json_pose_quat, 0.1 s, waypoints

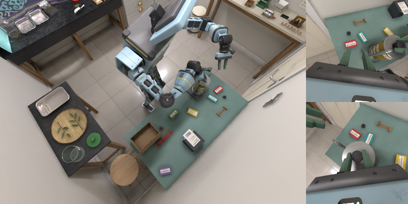R 485 89 206, 52 34 -78, 55 -84 0, 31. L 547 245 224, 46 -45 -77, -71 -71 0, 35. Base. Camera 511 -608 1168, -23 29 -93, 80 59 -2
{"right": {"position": [0.485, 0.089, 0.206], "rotation": [0.094, -0.904, -0.271, -0.318], "gripper": 0.031}, "left": {"position": [0.547, 0.245, 0.224], "rotation": [0.130, 0.869, -0.359, 0.316], "gripper": 0.035}, "base": [0.000, 0.000, 0.000]}

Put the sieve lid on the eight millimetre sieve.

{"right": {"rotation": [0.095, -0.904, -0.270, -0.318], "gripper": 0.056}}
